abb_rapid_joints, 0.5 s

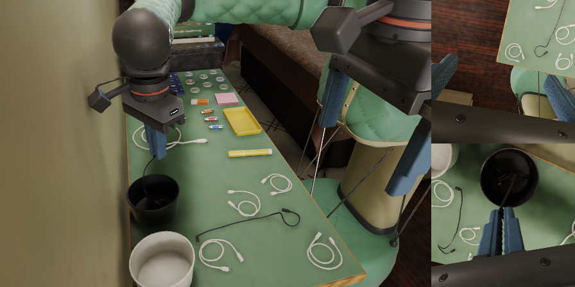R joints 95 6 -86 86 94 -95 46, 737 230 168, 0 0 -100, 56 -83 0, 5. L joints 92 81 -61 123 108 -115 46, 530 479 323, 0 0 -100, 0 -100 0, 110. Torso joints 451. Camera 751 686 514, -22 -78 -59, -97 26 1
T_ROB_R: MoveAbsJ [94.6,5.7,-85.7,85.9,94.1,-94.8,46.1], vmax, fine, tool0;
T_ROB_R: g_MoveTo 4.9;
T_ROB_L: MoveAbsJ [92.4,80.9,-61.2,123.0,108.1,-115.3,46.2], vmax, fine, tool0;
T_ROB_L: g_MoveTo 110.0;
Set_torso [451.0];

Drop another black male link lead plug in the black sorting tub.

T_ROB_R: MoveAbsJ [90.7,5.2,-89.4,85.7,90.5,-90.4,46.2], vmax, fine, tool0;
T_ROB_R: g_MoveTo 0.0;
